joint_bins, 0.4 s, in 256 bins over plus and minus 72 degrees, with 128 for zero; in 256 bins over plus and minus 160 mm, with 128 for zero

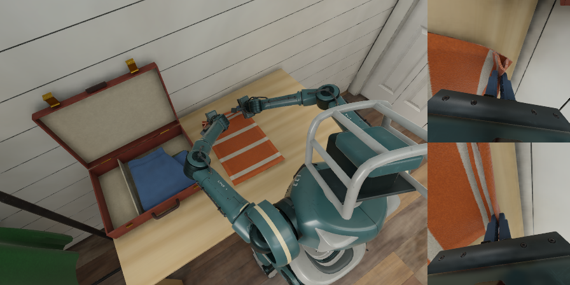R joints 90 18 -111 71 51 -50 -14, 686 -96 57, 69 0 -72, 72 0 69, 4. L joints 93 16 -115 69 -125 47 -13, 690 90 61, 69 0 -72, 72 0 69, 8. Torso joints 339. Base. Camera -14 360 1006, 51 -20 -84, -49 -87 -9

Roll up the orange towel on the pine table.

123 133 126 142 91 124 157 0 124 133 126 142 90 133 159 13 128 128 128 128
